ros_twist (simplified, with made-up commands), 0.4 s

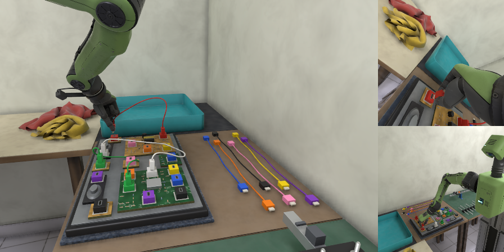R 326 -433 89, -1 -28 -96, 99 -13 3, 6, tips 13 32 125, 15 61 126, 7 45 63, -10 43 56. Base. Camera -525 -492 359, 92 -23 -32, -25 -97 -1

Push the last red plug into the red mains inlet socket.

twist: {linear: {x: 0.007, y: -0.004, z: 0.019}, angular: {x: -0.09, y: 0.03, z: 0.09}}
gripper: {position: 0.000}
thumb: {thumb_x: 0.000, thumb_y: -0.003, thumb_z: 0.001}
index: {index_x: 0.000, index_y: 0.003, index_z: 0.001}
middle: {middle_x: 0.000, middle_y: 0.000, middle_z: 0.000}
ring: {ring_x: 0.000, ring_y: 0.000, ring_z: 0.003}
cmd_vel: {linear: {x: 0.000, y: 0.000}, angular: {z: 0.000}}
